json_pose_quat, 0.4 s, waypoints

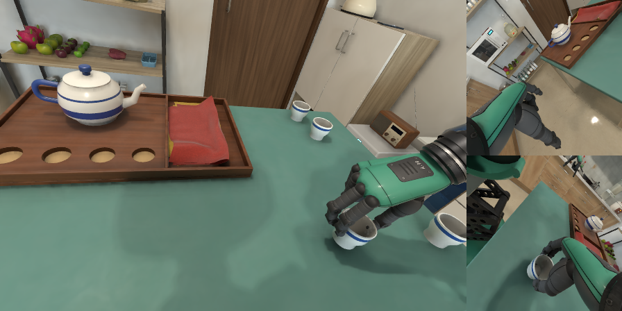R 314 -356 53, 0 0 -100, 37 93 0, 46, tips 15 14 124, 24 75 125, 6 75 125, -10 40 60, -21 39 54. L 510 391 152, 1 0 -100, -86 50 -1, 69, tips 15 11 123, 15 -103 124, 6 -44 75, -10 -40 66, -21 -39 59. Base. Head -29 20. Camera 256 -45 324, 62 -45 -64, -44 -88 19
{"right": {"position": [0.314, -0.356, 0.053], "rotation": [0.002, 0.191, 0.982, -0.002], "gripper": 0.046, "thumb": [0.015, 0.014, 0.124], "index": [0.024, 0.075, 0.125], "middle": [0.006, 0.075, 0.125], "ring": [-0.010, 0.040, 0.060], "little": [-0.021, 0.039, 0.054]}, "left": {"position": [0.510, 0.391, 0.152], "rotation": [0.002, -0.498, 0.867, -0.004], "gripper": 0.069, "thumb": [0.015, 0.011, 0.123], "index": [0.015, -0.103, 0.124], "middle": [0.006, -0.044, 0.075], "ring": [-0.010, -0.040, 0.066], "little": [-0.021, -0.039, 0.059]}, "base": [0.000, 0.000, 0.000], "head": [-0.499, 0.352]}

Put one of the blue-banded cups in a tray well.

{"right": {"position": [0.349, -0.326, 0.112], "rotation": [0.004, 0.247, 0.969, -0.002], "gripper": 0.031, "thumb": [0.016, 0.033, 0.122], "index": [0.023, 0.066, 0.123], "middle": [0.006, 0.065, 0.122], "ring": [-0.010, 0.041, 0.057], "little": [-0.021, 0.040, 0.052]}, "left": {"thumb": [0.015, 0.011, 0.124], "index": [0.015, -0.104, 0.124]}, "head": [-0.497, 0.352]}
